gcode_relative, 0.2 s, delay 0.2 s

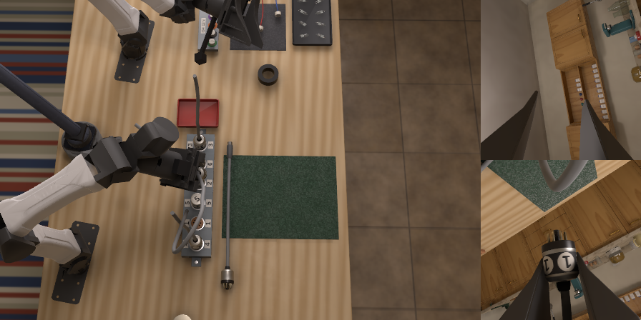R 341 -107 1065, 74 15 -66, 6 96 28, 30. L 402 220 1077, 83 -46 31, 51 42 -75, 45. Camera 523 -541 2390, -7 34 -94, 98 19 0

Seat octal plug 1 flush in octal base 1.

T1 G91 G1 X0.1 Y-12.5 Z-29.7 A-3.8 B-1.1 C-1.8 S20.1
